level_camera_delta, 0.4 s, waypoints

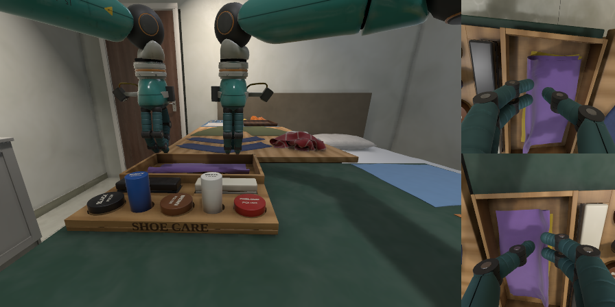R 5 89 408, 0 99 14, 0 14 -99, 7, tips 0 -13 146, 12 11 147, -12 11 147. L -165 88 413, 0 99 13, -1 -13 99, 11, tips 0 14 146, 12 -14 147, -12 -14 146. Base. Head 0 15. Camera 984, 0 26 97, 100 0 0

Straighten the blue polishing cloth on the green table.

R489522531507500500493t500507498i500493498m500493498 L514521529507500500489t500492500i500508500m500507500 B500500500
